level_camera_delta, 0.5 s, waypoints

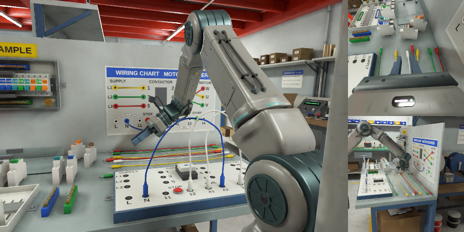R -142 209 770, -78 59 -21, -26 1 97, 24. Base. Camera 292, 0 14 99, 100 -2 0

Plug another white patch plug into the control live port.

R448564488500490502500 B500500500
